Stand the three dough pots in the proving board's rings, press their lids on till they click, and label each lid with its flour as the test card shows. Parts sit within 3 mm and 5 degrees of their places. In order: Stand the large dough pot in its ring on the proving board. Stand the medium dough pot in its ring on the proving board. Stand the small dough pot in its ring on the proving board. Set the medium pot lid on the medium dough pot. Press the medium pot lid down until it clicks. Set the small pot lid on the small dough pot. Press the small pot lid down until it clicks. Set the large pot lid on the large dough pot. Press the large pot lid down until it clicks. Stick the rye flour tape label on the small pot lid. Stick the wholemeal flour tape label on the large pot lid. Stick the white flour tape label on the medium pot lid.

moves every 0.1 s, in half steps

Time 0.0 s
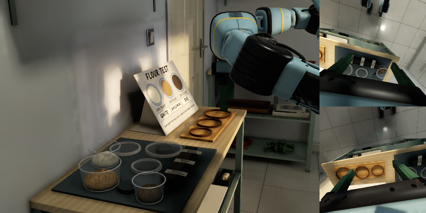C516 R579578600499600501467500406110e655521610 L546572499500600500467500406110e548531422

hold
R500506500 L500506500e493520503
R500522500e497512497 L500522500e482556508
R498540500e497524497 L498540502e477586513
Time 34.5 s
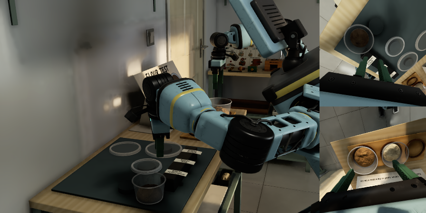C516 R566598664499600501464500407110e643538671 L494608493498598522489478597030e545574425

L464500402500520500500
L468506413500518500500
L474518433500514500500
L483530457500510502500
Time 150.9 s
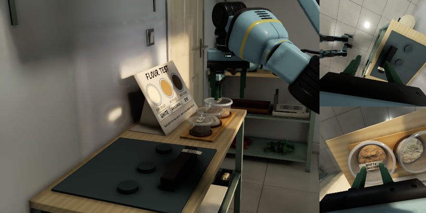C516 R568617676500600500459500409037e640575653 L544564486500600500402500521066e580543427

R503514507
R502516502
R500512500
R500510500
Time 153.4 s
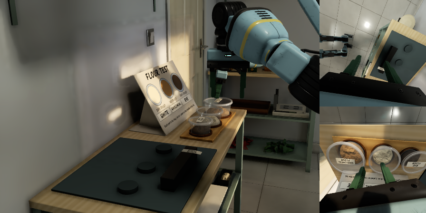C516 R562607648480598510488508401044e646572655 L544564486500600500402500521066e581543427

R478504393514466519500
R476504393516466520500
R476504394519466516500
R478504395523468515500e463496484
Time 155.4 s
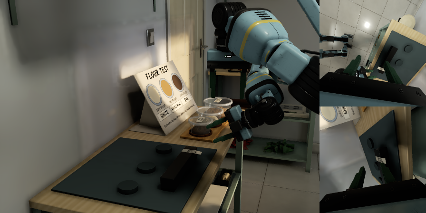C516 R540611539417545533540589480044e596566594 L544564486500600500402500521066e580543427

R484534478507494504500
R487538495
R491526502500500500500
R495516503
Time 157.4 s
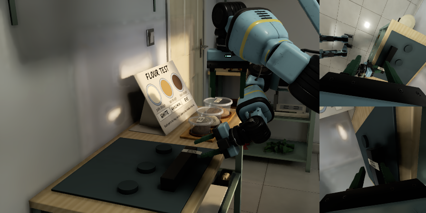C516 R529625540416542533539591484044e594574591 L544564486500600500402500521066e580543427

R489504502500500500500
hold
hold
R500500500500500500460
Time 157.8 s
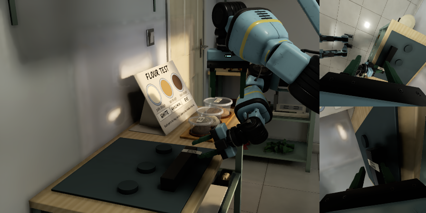C516 R527625540416542533539591484044e594574590 L544564486500600500402500521066e581543427

R500500500500500500460
R500500500500500500460
R500500500500500500470
hold
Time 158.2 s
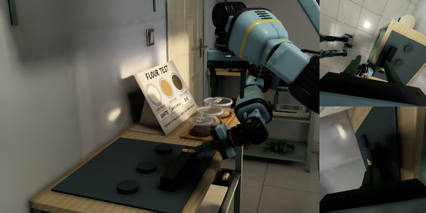C516 R527625540416543533540590484000e594574590 L544564486500600500402500521066e581543427

hold
hold
hold
R500494500
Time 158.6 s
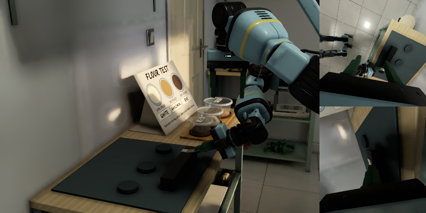C516 R527625540416542533539591484000e594574590 L544564486500600500402500521066e580543427

R500486500
R500472500
R502462502
R503456513497504497500
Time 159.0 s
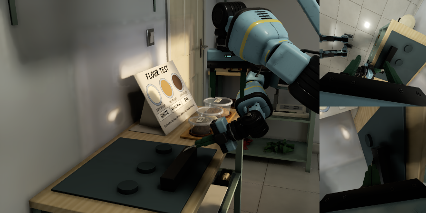C516 R527619541416543533540590484000e594571592 L544564486500600500402500521066e580543427

R504456529493508496500
R509462553487514495500e516474549
R515474573481518492500e521480564
R517480592476524489500e527486575
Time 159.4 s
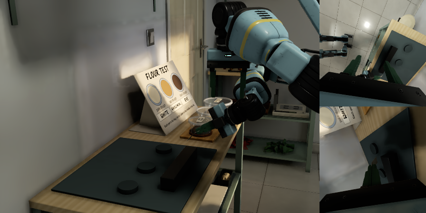C516 R530611553422551537541586469000e597566601 L544564486500600500402500521066e581543427

R520488598474526486500e532496581
R519488600476528489500e534498577
R522490597476530489500e536502571
R521488593478532489500e534496559
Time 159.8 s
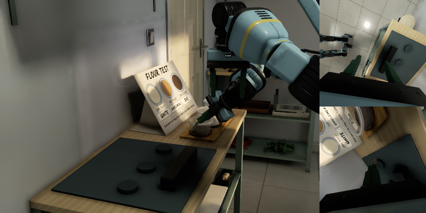C516 R534609575436565541539574445000e604566618 L544564486500600500402500521066e581543427

R522490589480532488500
R523490585480532488500
R524490585480534488500
R524492585482534488500
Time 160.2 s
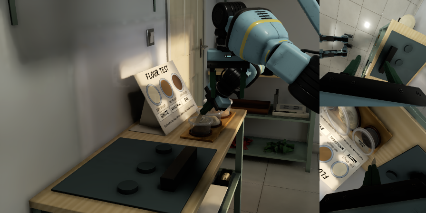C516 R539607593452576544530561427000e612566629 L544564486500600500402500521066e580543427

R523492583482534490500
R523492581484534490500e532496533
R522492578486534489500
R522490578488536489500
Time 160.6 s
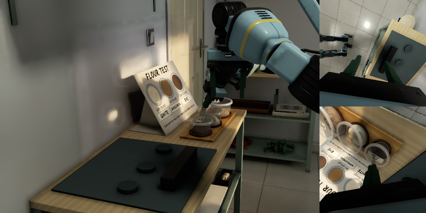C516 R544605610470585544514550414000e618566636 L544564486500600500402500521066e580543427

R522492576490538490500
R522494576492538488500
R521494574494538489500
R521494572494538489500e507488504
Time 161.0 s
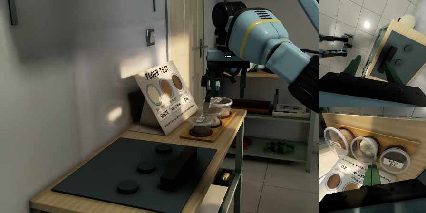C516 R549604626489589544493544410000e621566639 L544564486500600500402500521066e580543427

R522492570494538489500e506474499
R521492572494538489500e505472497
R520494568494536490500e503478497
R518500559496532491500e499490496
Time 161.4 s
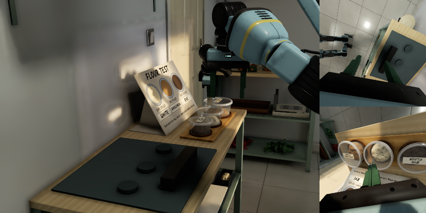C516 R553602641508591540472541413000e622562639 L544564486500600500402500521066e580543427

R514508548495528493500
R508520530493520496500
R503530515490512500500
R498532502484504507500
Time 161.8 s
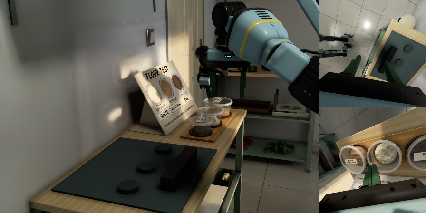C516 R554607647515593532461536415000e622564639 L544564486500600500402500521066e580543427

R497530493479500510500
R496524489473500512500
R495518487468500514500
R494512489470500514500
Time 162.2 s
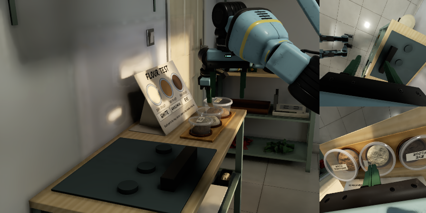C516 R553612644506599512459514410000e625568643 L544564486500600500402500521066e580543427

R496508491475500513500
R497504493481500510500
R498504498487500505500
R498502498
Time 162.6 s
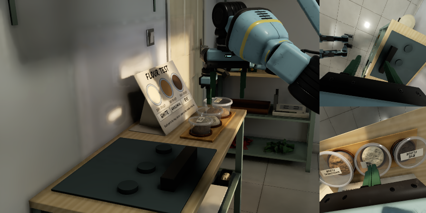C516 R553613643500600500459500409000e629570646 L544564486500600500402500521066e580543427

hold
hold
hold
hold
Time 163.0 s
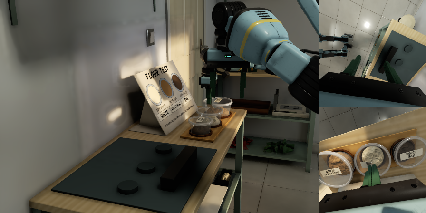C516 R553613643500600500459500409000e629570646 L544564486500600500402500521066e580543427

hold
hold
R500500498
R498500498
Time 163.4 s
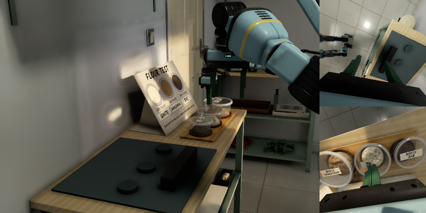C516 R553613643500600500459500409000e628570646 L544564486500600500402500521066e580543427

R499502496
R497504493
R497508493e500494498
R497512493e498500500
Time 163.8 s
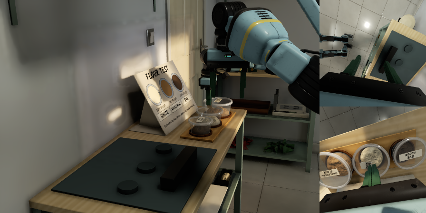C516 R552614642500600500459500409000e628570645 L544564486500600500402500521066e580543427

R497514493e500506500
R497516495e502508500
R498514498e500504500
R500512498
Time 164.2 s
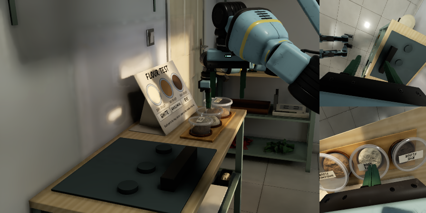C516 R552617641500600500459500409000e628571645 L544564486500600500402500521066e580543427

R500510500
R500508500
hold
hold
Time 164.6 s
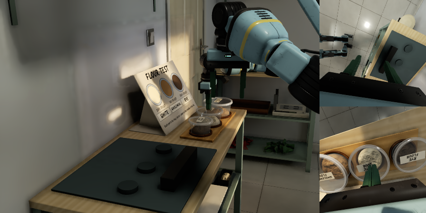C516 R552618641500600500459500409000e628572645 L544564486500600500402500521066e580543427

hold
R500498500500500500520
hold
hold
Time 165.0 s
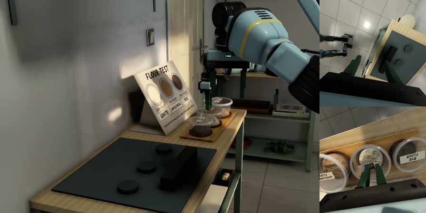C516 R552618641500600500459500409020e628572645 L544564486500600500402500521066e580543427

hold
R500502498
R498504498
R499506496
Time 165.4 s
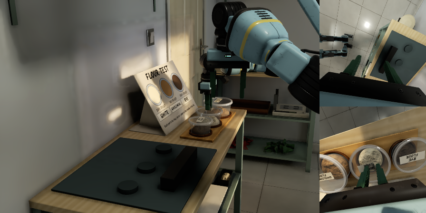C516 R552618640500600500459500409020e628572645 L544564486500600500402500521066e580543427

R497506493
R496508491
R495512493
R499512496
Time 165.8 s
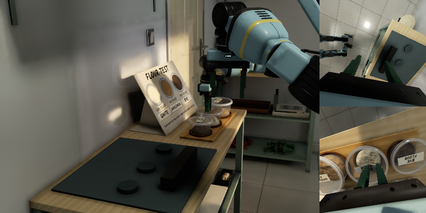C516 R551620638500600500459500409020e627572645 L544564486500600500402500521066e580543427

R500508500
hold
R500508500
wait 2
R500504500
hold
R500502500
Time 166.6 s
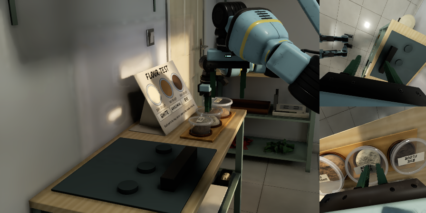C516 R551620638500600500459500409020e627573645 L544564486500600500402500521066e580543427

R500502500500500500517
hold
hold
hold
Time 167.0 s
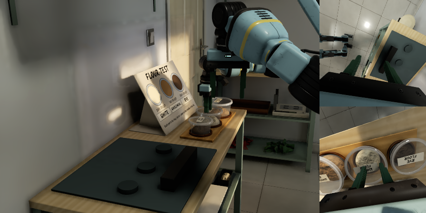C516 R551620638500600500459500409037e627573645 L544564486500600500402500521066e580543427

R502502502
R502498502
R502494502
R501490504
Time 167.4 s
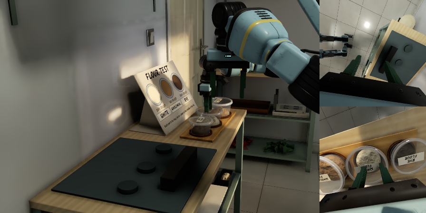C516 R551619639500600500459500409037e627572645 L544564486500600500402500521066e580543427

R504486509
R507490516
R508496520
R508502518
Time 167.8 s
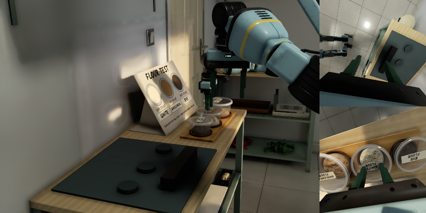C516 R552618642500600500459500409037e628572646 L544564486500600500402500521066e580543427

R507508514
R503514507
R500516502
R500512500
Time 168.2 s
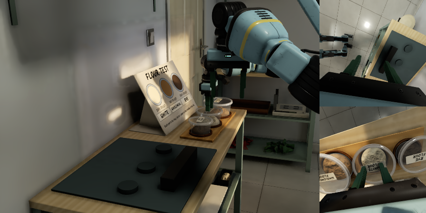C516 R553620643500600500459500409037e629573647 L544564486500600500402500521066e580543427

R500510500
hold
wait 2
R500502500
R502492500
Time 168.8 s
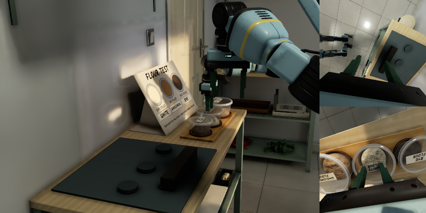C516 R553620644500600500459500409037e629573647 L544564486500600500402500521066e580543427

R502472498
R507448495e504474499 Le500500500
R516428491e512462501
R525418489
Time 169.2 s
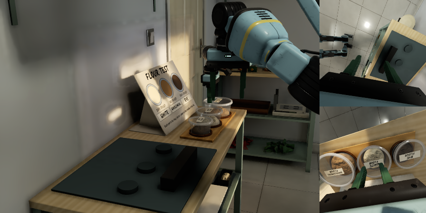C516 R556608642500600500459500409037e631568647 L544564486500600500402500521066e580543427

R531420488
R534428487
R526450491
R515468495
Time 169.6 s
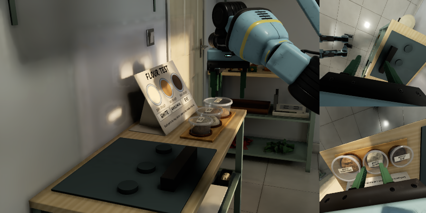C516 R562595640500600500459500409037e635563648 L544564486500600500402500521066e580543427

R507486497
hold
hold
hold
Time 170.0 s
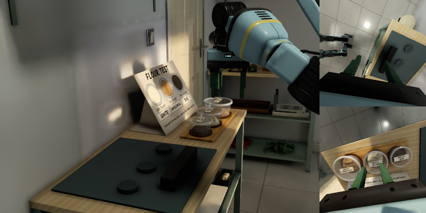C516 R562594640500600500459500409037e635563648 L544564486500600500402500521066e580543427

hold
hold
hold
hold
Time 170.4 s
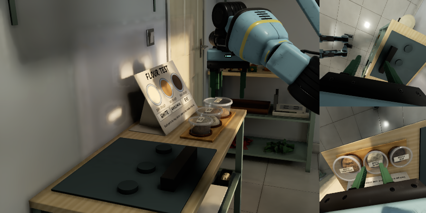C516 R562594640500600500459500409037e635563648 L544564486500600500402500521066e580543427

done
